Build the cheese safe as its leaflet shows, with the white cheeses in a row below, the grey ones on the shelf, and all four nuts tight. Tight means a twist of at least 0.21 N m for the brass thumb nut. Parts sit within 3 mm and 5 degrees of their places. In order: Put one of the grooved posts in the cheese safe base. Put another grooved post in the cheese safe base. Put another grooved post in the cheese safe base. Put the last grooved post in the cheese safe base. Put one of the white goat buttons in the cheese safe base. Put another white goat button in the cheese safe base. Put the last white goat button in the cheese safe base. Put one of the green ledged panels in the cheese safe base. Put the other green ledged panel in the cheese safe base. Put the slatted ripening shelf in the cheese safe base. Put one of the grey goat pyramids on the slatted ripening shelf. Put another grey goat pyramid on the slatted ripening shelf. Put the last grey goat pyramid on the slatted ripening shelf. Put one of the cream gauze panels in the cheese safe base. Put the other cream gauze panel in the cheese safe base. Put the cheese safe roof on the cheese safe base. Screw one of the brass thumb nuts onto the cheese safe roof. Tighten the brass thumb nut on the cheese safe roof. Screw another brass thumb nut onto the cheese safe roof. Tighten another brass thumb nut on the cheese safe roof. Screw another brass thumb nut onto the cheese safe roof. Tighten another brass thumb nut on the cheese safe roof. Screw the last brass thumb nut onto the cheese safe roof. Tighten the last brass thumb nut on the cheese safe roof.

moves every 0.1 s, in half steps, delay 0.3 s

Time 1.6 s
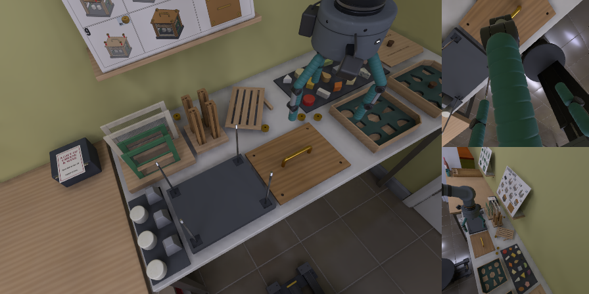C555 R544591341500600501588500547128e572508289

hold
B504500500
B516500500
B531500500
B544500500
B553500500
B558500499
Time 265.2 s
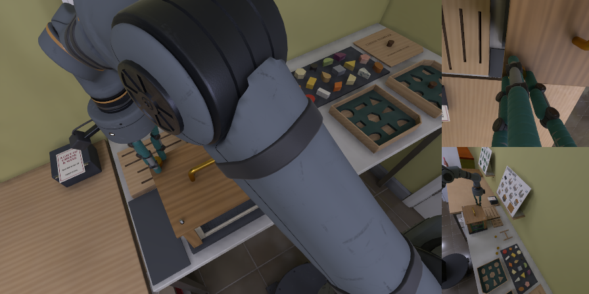C555 R451613323500600500596500474026e495523286

R499498498502584499500
R499498498502586499500
R499498498500586500500
R499498498500580500500
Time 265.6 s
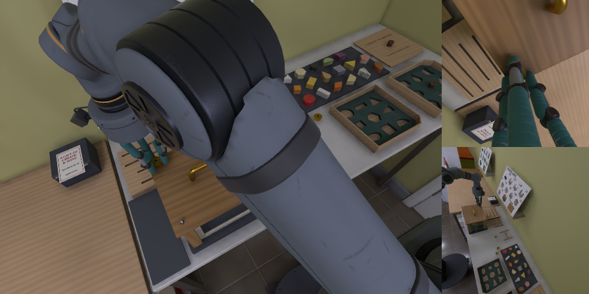C555 R451613324500600500562500422026e494526285

R499498498500550500500
R497498499500520500500
hold
hold
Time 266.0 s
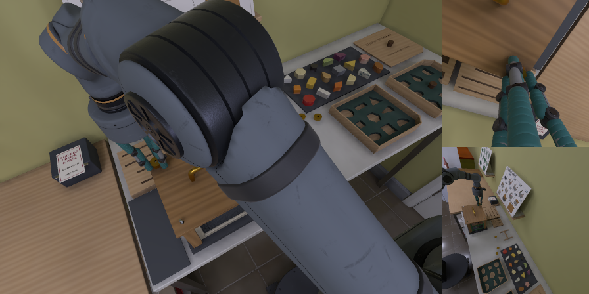C555 R452613324500600500510500400026e494527284

R497498499500502500514
hold
hold
hold
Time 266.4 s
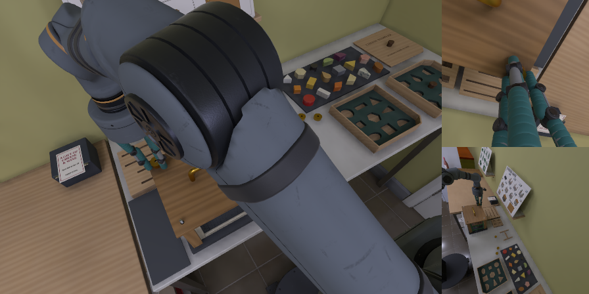C555 R452613323500600500506500400026e494527284

hold
R501494502
R503486501500498500500
R510474505500492500500
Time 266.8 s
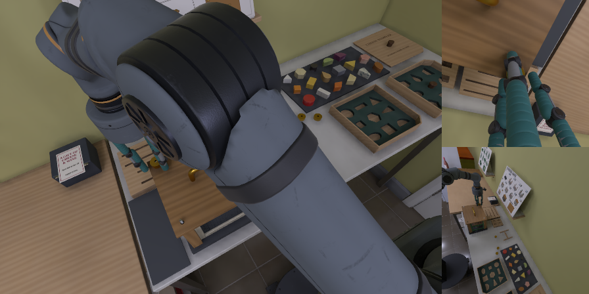C555 R451613323500600500505500400040e494527284

R523466514500482500500
R546472530500466500500
R566482546498452501500
R579492556498442501500
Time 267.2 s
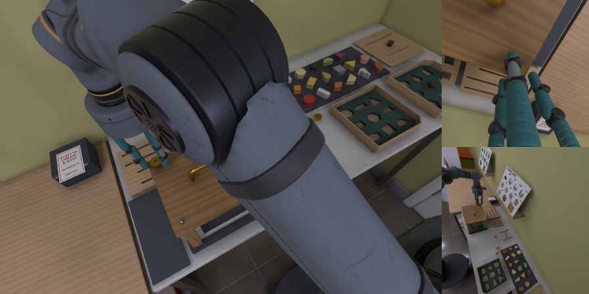C555 R453609324500600500509500400040e495526284

R586498559500436500500
R588500558500434500500
R588500558499434498500e541490533
R589500559499434498500e539496534
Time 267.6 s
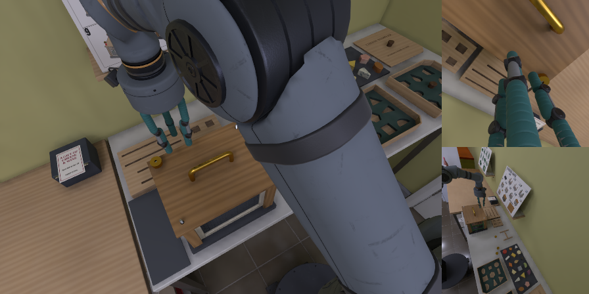C555 R467605334499600500545501411040e503520288

R589502559500434500500
R586506559500434500500
R584514555500434500500
R580530553500434500500
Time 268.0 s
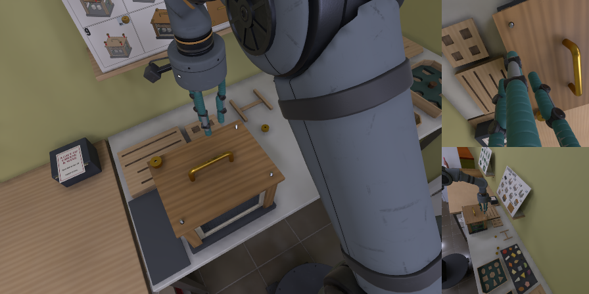C555 R486605347500600500582500443040e512517295

R577542552500434500500
R574552552500434500500
R573556550500434500500
R572558548500434500500
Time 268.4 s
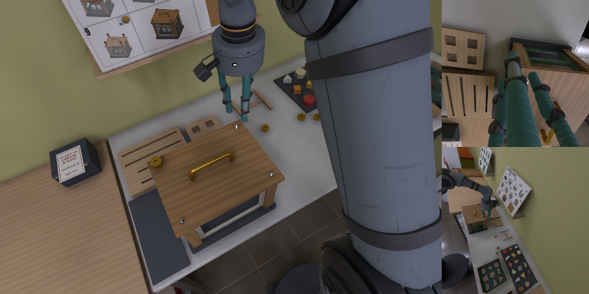C555 R504610358500600500599500489040e521516304

R572556548500436500500
R572556548503436501500
R575556549503434501500
R574558547501434502500
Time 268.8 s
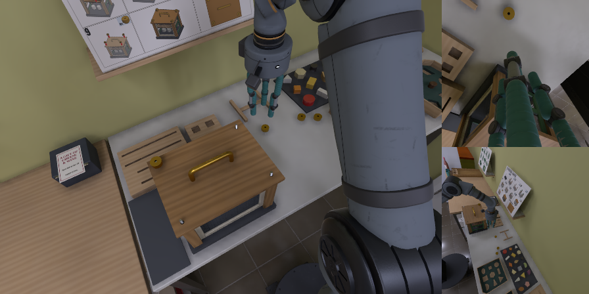C555 R520622369500600499593501537040e528521316

R573558550501434502500e544546557
R573558550503434501500
R572556548502434499500
R569554548502436499500
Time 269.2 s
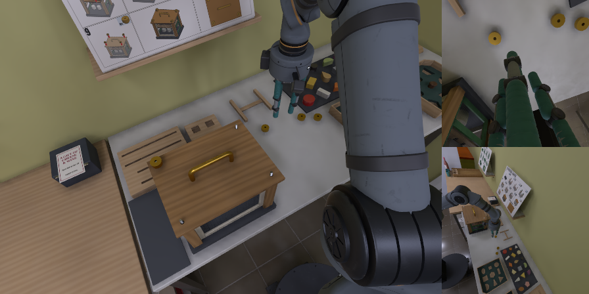C555 R536635380500600499565501576040e537527329

R566550546501442502500
R549538535501456502500
R531524523503472501500
R513510508503486501500
